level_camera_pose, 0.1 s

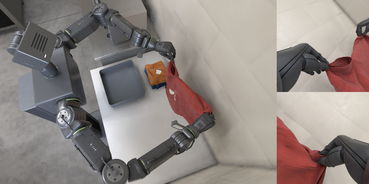R 297 735 188, 63 65 43, 53 -76 37, 0, tips 11 34 105, 18 41 105, 1 41 106, -10 38 102, -23 40 92. L 139 661 465, 59 78 -23, -72 63 28, 0, tips 14 -38 105, 19 -45 106, 2 -39 106, -10 -38 102, -23 -40 91. Base. Camera 1208, -5 92 40, 100 5 0
R574684297563565543553424537000t500500500i500500500m500500500r500500500l500500500 L535665366559578477428563528000t500500500i500500500m500500500r500500500l500500500 B500500500

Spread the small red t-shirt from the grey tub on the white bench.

R580685300562566543553424539000t504526488i498485493m502491495r500501500 L540666370559577476429564529000t502475488i497517492m502507496l500499500
